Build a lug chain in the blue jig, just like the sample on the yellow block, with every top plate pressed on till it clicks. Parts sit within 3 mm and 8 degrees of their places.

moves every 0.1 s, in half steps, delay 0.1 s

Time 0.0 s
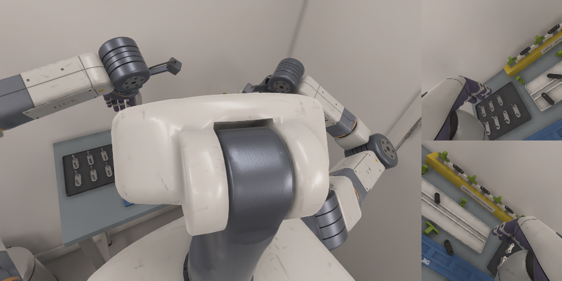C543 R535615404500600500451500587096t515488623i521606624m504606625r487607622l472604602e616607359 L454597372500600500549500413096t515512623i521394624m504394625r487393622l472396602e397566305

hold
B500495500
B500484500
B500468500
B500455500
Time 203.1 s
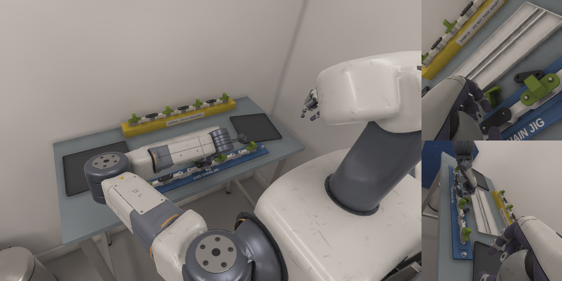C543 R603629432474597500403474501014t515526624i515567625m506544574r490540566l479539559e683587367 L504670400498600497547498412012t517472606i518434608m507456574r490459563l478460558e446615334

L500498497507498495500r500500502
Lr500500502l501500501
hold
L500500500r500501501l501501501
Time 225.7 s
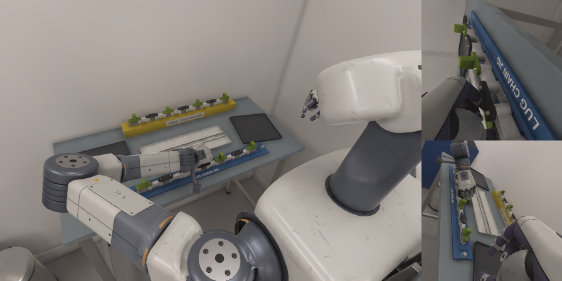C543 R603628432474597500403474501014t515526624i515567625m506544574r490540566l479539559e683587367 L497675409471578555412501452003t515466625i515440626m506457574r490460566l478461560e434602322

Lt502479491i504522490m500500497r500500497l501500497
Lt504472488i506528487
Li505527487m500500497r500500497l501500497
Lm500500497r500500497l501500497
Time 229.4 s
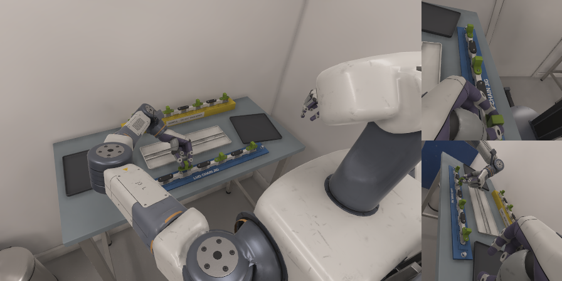C543 R603628432474597500403474501014t515526624i515567625m506544574r490540566l479539559e683587367 L487661392529563428414484451002t516465624i516442625m507455562r490457556l478458551e448609338

hold
L498502499505498494500
L497502497510498488500
L495502496511498483500
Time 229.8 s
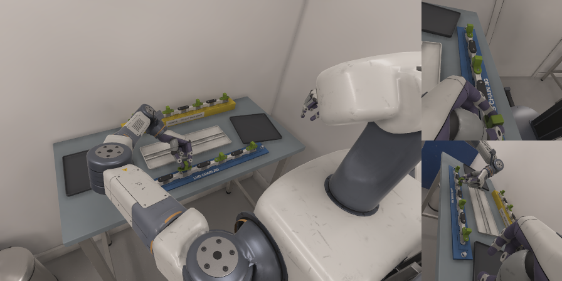C543 R603629432474597500403474501014t515526624i515567625m506544574r490540566l479539559e683587367 L487662392532564430414487450002t517465624i516442625m507455562r490457556l478458551e447610337

L495502496511498483500
L497506497e495524488
L498508499503498497500e498522490
L502510501e503512500
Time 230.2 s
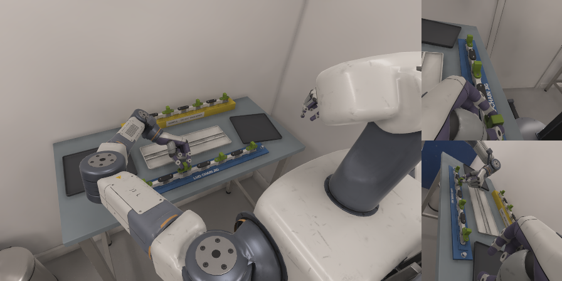C543 R603628432474597500403474501014t515526624i515567625m506544574r490540566l479539559e683587367 L487662391538565434414498448002t517465624i516442625m507455562r490457556l478458551e445614334

L500510500
L502510501
L500512500t500486496
Lt501487496i502512496
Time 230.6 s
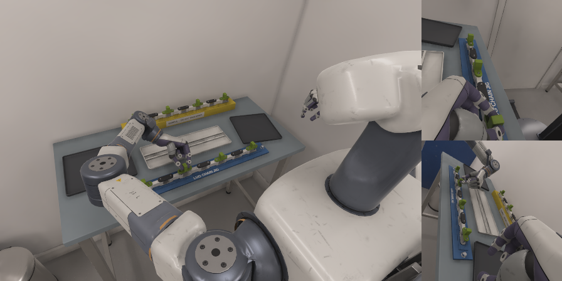C543 R603628432474597500403474501014t515526624i515567625m506544574r490540566l479539559e683587367 L487664392538565435415498448002t516466624i516442625m507455562r490457556l478458551e446615334

hold
L500500500
hold
hold
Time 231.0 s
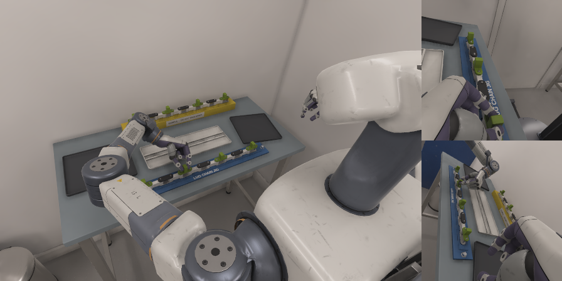C543 R603629432474597500403474501014t515526624i515567625m506544574r490540566l479539559e683587367 L487665392538565435415498448002t516465624i516442625m507455562r490457556l478458551e446615334

L500510500
L501520498
L500524497t500486496i502514495
L501526496t499483495i503516494
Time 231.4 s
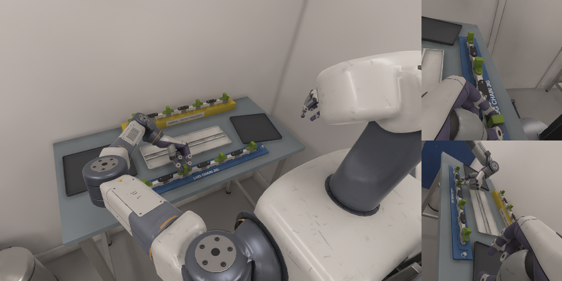C543 R603628432474597500403474501014t515526624i515567625m506544574r490540566l479539559e683587367 L487666392539565435415499448002t518466624i516442625m507455562r490457556l478458551e447617335

L500524497t499480493i503519493
Lt500478492i504522491
L498512496t500475490i503524489
L497504497t501472488i505526487
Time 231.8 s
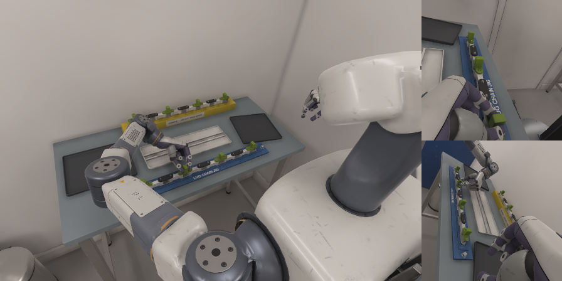C543 R604628432474597500403474501014t515526624i515567625m506544574r490540566l479539559e683587367 L487666392539565435415499448002t518466624i516443625m507455562r490457556l478458551e447617335

L497498497
L498494499
hold
L498496499t502476490i504523489
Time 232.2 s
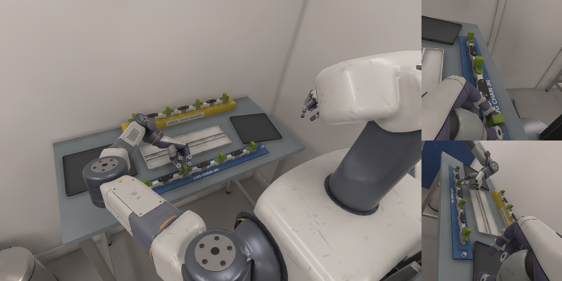C543 R603629432474597500403474501014t515526624i515567625m506544574r490540566l479539559e683587367 L487666392538565435415498448001t516465624i516443625m507455562r490457556l478458551e446616334

Lt503474489i505525488
Lt503473488i505526487
Li505527487
hold
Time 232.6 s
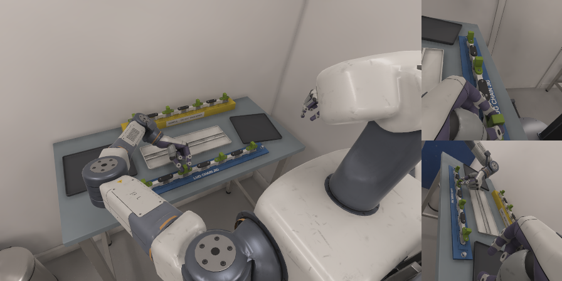C543 R603629432474597500403474501014t515526624i515567625m506544574r490540566l479539559e683587367 L487666392538565435415498448001t516465624i516442625m507455562r490457556l478458551e446616334

Lt501486496i502514495
Lt500501500i500501500
Lt500502500i500498500
Lt500504500i499496500
Lt500510500i499490499m500500502r500501502l500501501
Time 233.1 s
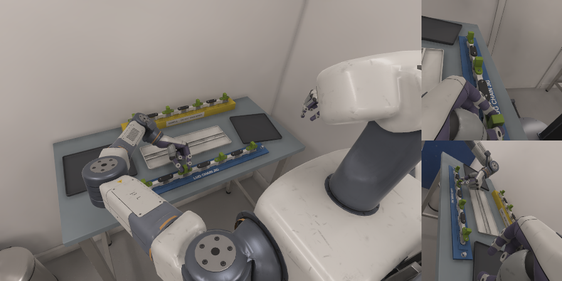C543 R603628432474597500403474501014t515526624i515567625m506544574r490540566l479539559e683587367 L487666392538565435415498448005t516468624i515439626m507455562r490457556l478458551e446616334

Lt500521500i500476499m500501507r501503503l501502505
Lt499521500i500477500m500501505r500502506l500501504
Li500483500m500501508r500501504l501502504
Li500495500m500500506l501501504
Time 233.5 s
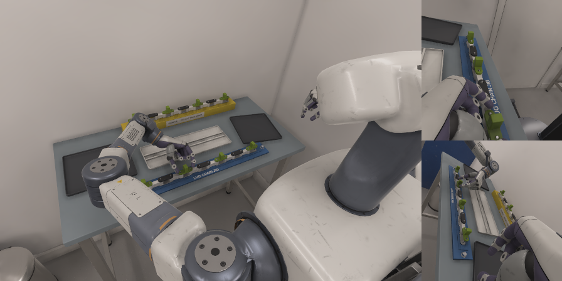C543 R603629432474597500403474501014t515526624i515567625m506544574r490540566l479539559e683587367 L487666392538565435415498448038t515489624i515415625m507456569r490460561l478460555e446616334

Li500501500r500499504l501501504
Li500501500
Li500501500r500500502
Lm500500501r500500502l500500501
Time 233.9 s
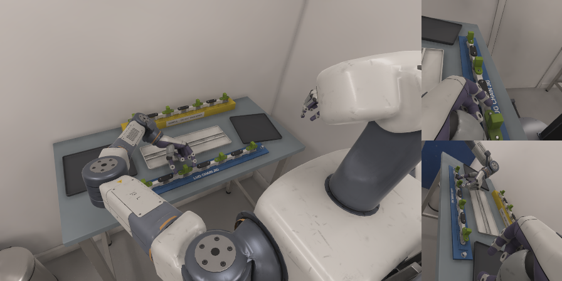C543 R603629432474597500403474501014t515526624i515567625m506544574r490540566l479539559e683587367 L487666392538565435415498448040t515491624i515416625m507456574r490459565l479461559e446616334

hold
L500498500r500501501
L500496500
L499486502
L497474503
L493456502
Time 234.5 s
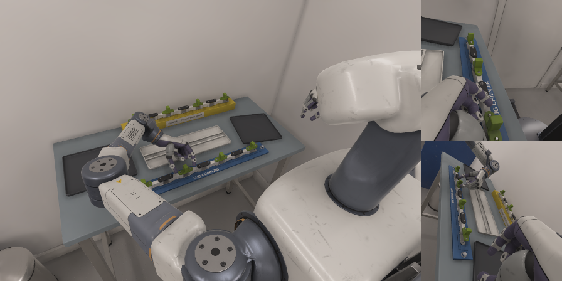C543 R603629432474597500403474501014t515526624i515567625m506544574r490540566l479539559e683587367 L487663392538565435415498448040t515491624i515416625m507456574r490460566l479461560e446615334

L485440496e482466490
L473434483503498500500e466458472
L459438468507494504500
L445450451515490507500
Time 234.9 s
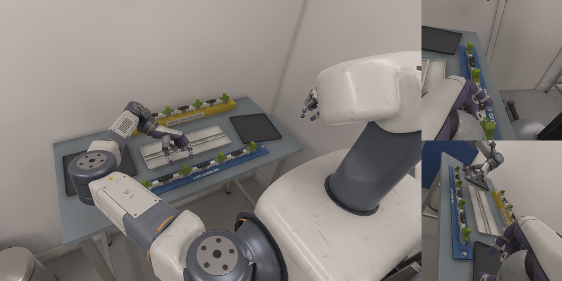C543 R603629432474597500403474501014t515526624i515567625m506544574r490540566l479539559e683587367 L482651389538567437415498447040t515491624i515416625m507456574r490460566l479461560e439608328

L433458434522486511500
L425466422527480515500
L422466416531478516500e441468349
L422468416533476517500e456468346
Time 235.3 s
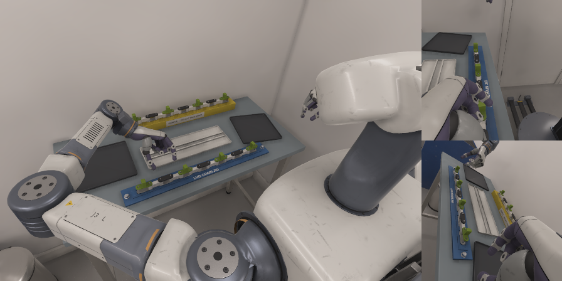C543 R603628432474597500403474501014t515526624i515567625m506544574r490540566l479539559e683587367 L467643375538581456423501436040t515491624i515416625m507456574r490460566l479461560e426602302

L423468417534476518500e473474345
L424472416536474520500e490486338
L423468417536474520500e504486342
L421472413534476518500e519488346
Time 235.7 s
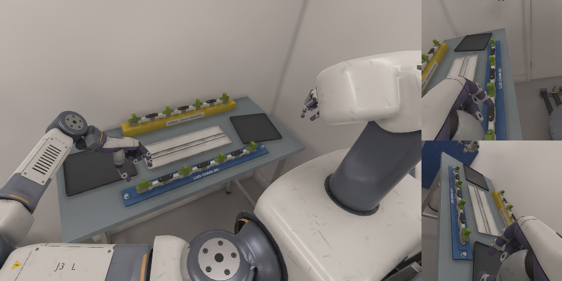C543 R603628432474597500403474501014t515526624i515567625m506544574r490540566l479539559e683587367 L451638359532594484435509425040t515491624i515416625m507456574r490460566l479461560e423597269

L423470415534476518500
L426472417533478517500
L429474423528480516500
L437478432524484512500
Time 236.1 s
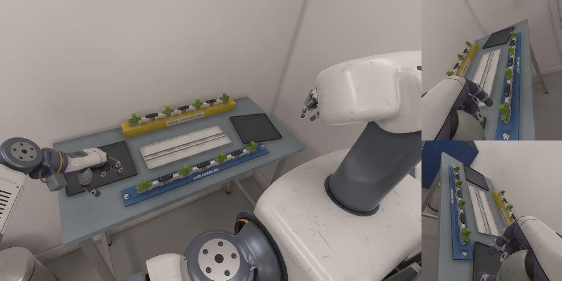C543 R603628432474597500403474501014t515526624i515567625m506544574r490540566l479539559e683587367 L435632343520597511446520418040t515491624i515416625m507456574r490460566l479461560e430596242

L447482442518486510500
L458486457512490507500
L469490469
L478494479502498501500
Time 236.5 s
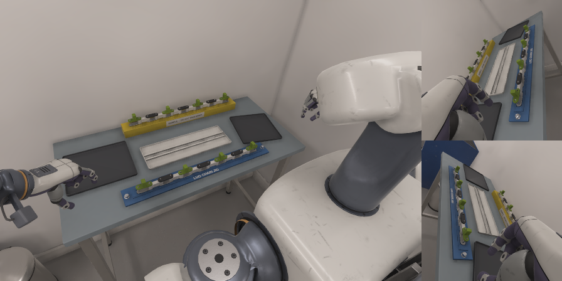C543 R603628432474597500403474501014t515526624i515567625m506544574r490540566l479539559e683587367 L426629333513597522451525417040t515491624i515416625m507456574r490460566l479461560e437595231

L489496491
L497498497500500500500
hold
hold
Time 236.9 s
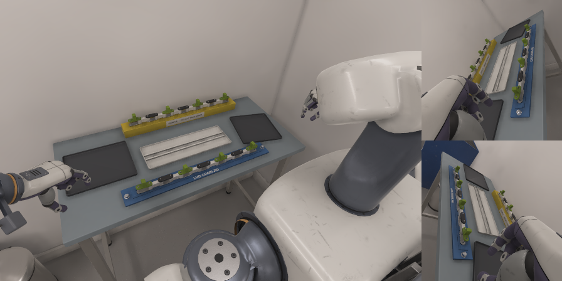C543 R603628432474597500403474501014t515526624i515567625m506544574r490540566l479539559e683587367 L424628332513597522451526417040t515491624i515416625m507456574r490460566l479461560e437595230

hold
hold
hold
hold
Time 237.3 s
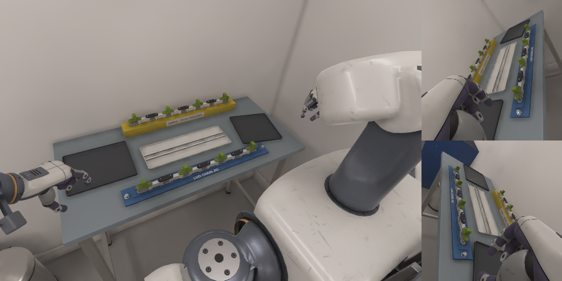C543 R603629432474597500403474501014t515526624i515567625m506544574r490540566l479539559e683587367 L424628332513597522451526417040t515491624i515416625m507456574r490460566l479461560e437595230

hold
hold
hold
hold
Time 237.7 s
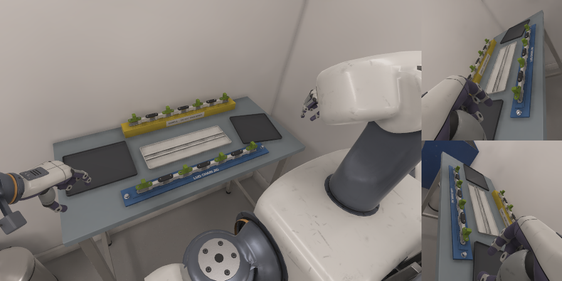C543 R603629432474597500403474501014t515526624i515567625m506544574r490540566l479539559e683587367 L424628332513597522451526417040t515491624i515416625m507456574r490460566l479461560e437595230

done
